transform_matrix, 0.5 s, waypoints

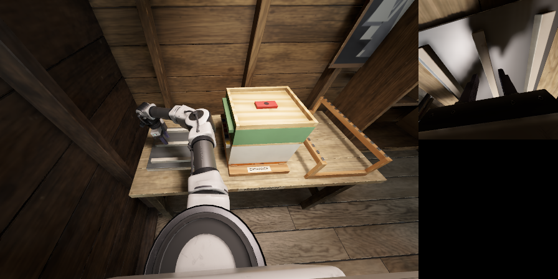R 818 225 91, 0 -24 -97, 100 -1 0, 44. Base. Camera 248 -4 731, 65 -4 -76, -5 -100 0
matrix: 0.009 1.000 0.000 0.818 0.970 -0.009 -0.245 0.225 -0.245 0.003 -0.970 0.091; gripper: 0.044
base: 0.000 0.000 0.000

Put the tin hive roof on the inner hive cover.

matrix: 0.009 1.000 0.000 0.818 0.970 -0.009 -0.244 0.166 -0.244 0.003 -0.970 0.079
